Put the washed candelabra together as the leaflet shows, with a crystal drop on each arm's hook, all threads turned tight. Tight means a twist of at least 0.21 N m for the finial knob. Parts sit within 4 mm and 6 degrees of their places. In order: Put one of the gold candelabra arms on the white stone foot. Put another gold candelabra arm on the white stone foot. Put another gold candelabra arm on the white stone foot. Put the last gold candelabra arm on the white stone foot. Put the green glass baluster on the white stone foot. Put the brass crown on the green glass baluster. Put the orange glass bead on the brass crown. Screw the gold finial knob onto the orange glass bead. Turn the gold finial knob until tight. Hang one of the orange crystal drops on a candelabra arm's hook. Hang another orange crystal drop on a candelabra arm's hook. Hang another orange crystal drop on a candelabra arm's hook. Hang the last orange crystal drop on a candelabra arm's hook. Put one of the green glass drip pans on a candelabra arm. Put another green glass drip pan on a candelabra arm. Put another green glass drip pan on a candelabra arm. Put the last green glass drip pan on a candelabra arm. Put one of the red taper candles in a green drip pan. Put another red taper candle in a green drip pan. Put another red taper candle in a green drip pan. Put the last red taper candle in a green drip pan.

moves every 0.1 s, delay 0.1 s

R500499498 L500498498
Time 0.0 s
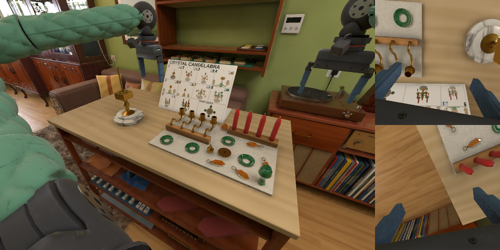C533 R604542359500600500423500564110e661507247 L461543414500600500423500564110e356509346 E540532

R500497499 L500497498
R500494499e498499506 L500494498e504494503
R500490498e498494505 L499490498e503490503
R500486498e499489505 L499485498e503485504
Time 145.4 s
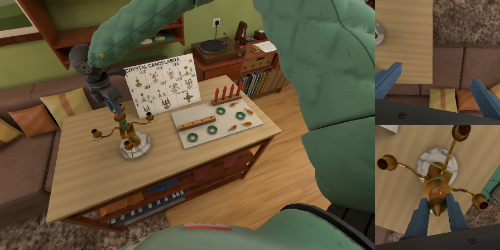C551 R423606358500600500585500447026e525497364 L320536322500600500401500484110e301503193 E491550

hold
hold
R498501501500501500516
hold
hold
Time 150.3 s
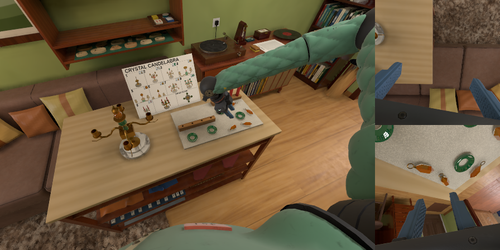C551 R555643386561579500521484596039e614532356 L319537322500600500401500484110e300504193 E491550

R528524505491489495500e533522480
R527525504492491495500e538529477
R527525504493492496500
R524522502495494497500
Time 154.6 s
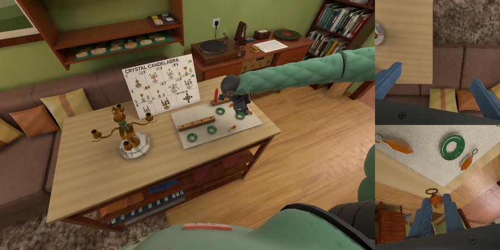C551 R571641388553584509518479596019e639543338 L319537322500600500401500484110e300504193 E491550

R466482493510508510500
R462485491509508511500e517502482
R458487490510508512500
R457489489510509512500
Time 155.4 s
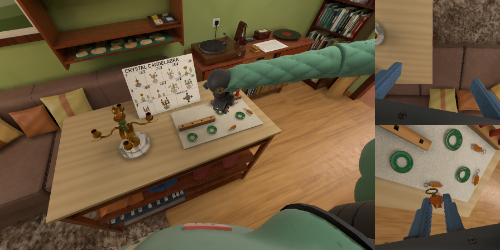C551 R539629379528593525549464579019e633542343 L319537322500600500401500484110e300504193 E491550

R454499482508510515500e518515484
R453500482508509515500e518516485
R454500481508509515500e519516485 Le513458514
R455503480507510515500e519518485 Le513460514
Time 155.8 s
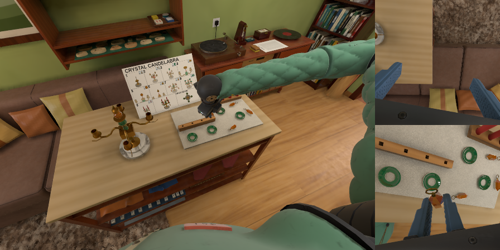C551 R520628372512593534567467566019e626545349 L319536322500600500401500484110e300504193 E491550

R455503479506510516500e519521485
R455503479506509516500e520523485
R456504478506509516500e518523486
R460505480505508515500e522523484
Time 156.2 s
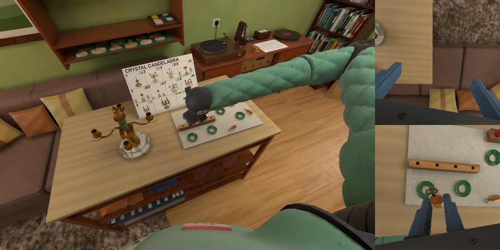C551 R503628363497590543582478553019e617553355 L319537322500600500401500484110e300504194 E491550

R464505481504507514500e524520483
R469504483503506512500
R470505482502505510500
R464507477502505509500
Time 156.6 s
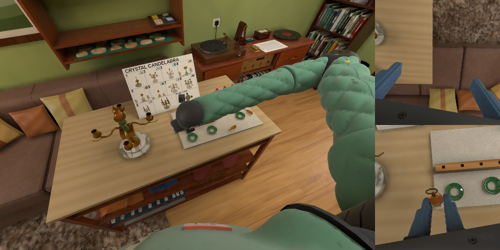C551 R489630356484586549590492543019e607563360 L319537322500600500401500484110e300504194 E491550

R458508472502504508500e502523494
R454510469e492521499
R454511467501501502500e487519501
R455512466e486519501
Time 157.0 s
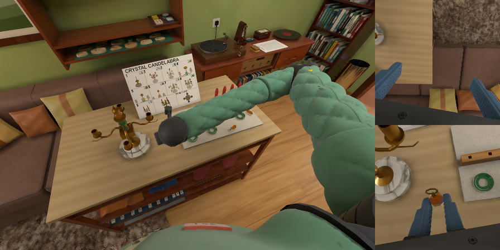C551 R471633344479583552592499539019e589575366 L319537322500600500401500484110e300504194 E491550

R457512465e486520499
R458513463e483520498
R460513464e483515498
R463513466e481495503
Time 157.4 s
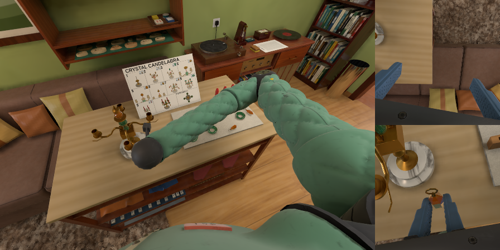C551 R452638327479583552592500538019e555588369 L320536322500600500401500484110e301504194 E491550

R467513470e483479507
R474512478e494472508
R482511486499500500500e510482505
R490506493
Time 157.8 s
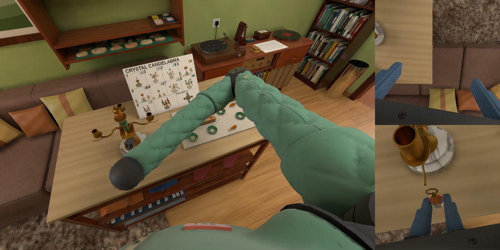C551 R441642317479583552592500538019e535583371 L320537322500600500401500484110e302504194 E491550

hold
hold
hold
hold
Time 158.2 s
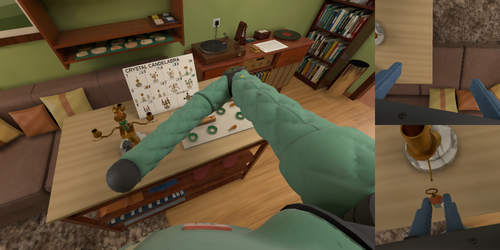C551 R441642317478583552592500538019e533583371 L320536322500600500401500484110e301503194 E491550

hold
R499503500
hold
hold
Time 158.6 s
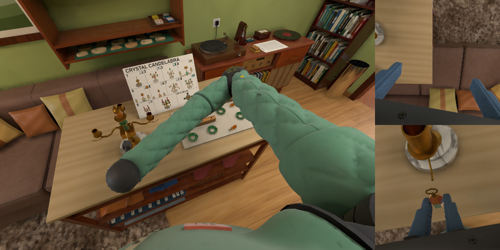C551 R441642317479583552592500538019e534583371 L320536322500600500401500484110e302503194 E491550

hold
hold
hold
R496506507
R495511513501499500500
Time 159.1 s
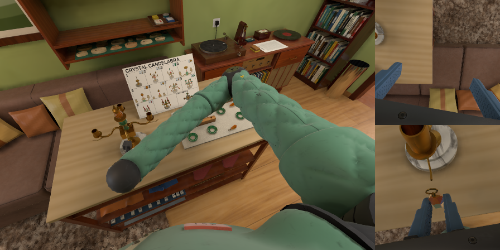C551 R441642317478583552592500538019e534583371 L320536322500600500401500484110e301503194 E491550

R494513515
R494512513
R495511510
R496511507
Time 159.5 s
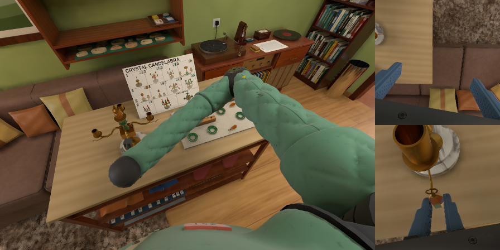C551 R438647322478582552592500539019e536584371 L320536322500600500401500484110e301503194 E491550

R498508504
hold
L495499495
hold
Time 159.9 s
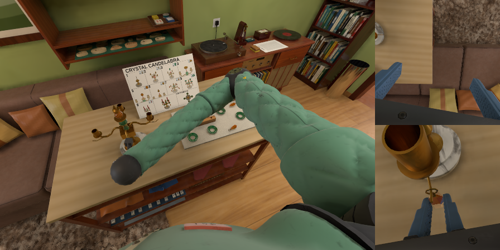C551 R438649324478582552592500539019e537584371 L320536322500600500401500484110e301503194 E491550

R499502500500500500517
hold
hold
hold
hold
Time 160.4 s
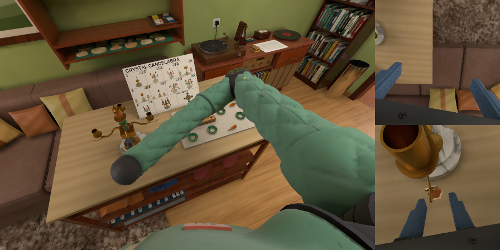C551 R438649324478582552592500539036e537584371 L320536322500600500401500484110e301503194 E491550

hold
hold
R502492494e537485505
R505482487
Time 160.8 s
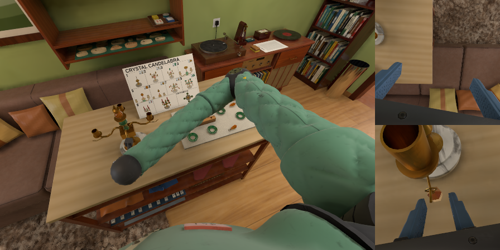C551 R438649324478582552592500539036e537584371 L320536322500600500401500484110e301503194 E491550

R507477485500501499500
R510479488499502499504e541484506
R518482495499505499500e545467510
R526488502498507499500e556463510
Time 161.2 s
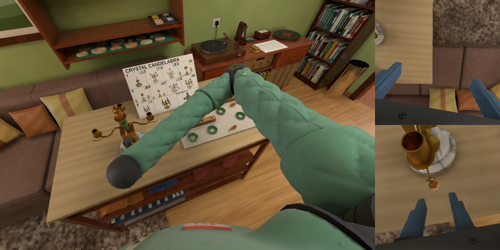C551 R444638318480583552593500536040e535577372 L320536322500600500401500484110e301503194 E491550

R535493510498510499500e572474506
R541498516497513498500e586489501
R548501521497516498500e598492497
R551504525497518498500e604492492
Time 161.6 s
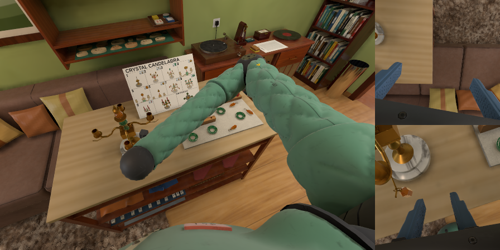C551 R458636323488585551597500522040e546572374 L320536322500600500401500484110e301503194 E491550

R553507528498519498500e606492486
R552508529499519498500e606491481
R550509528500518497500e605490478
R551510529500518497500e604490472
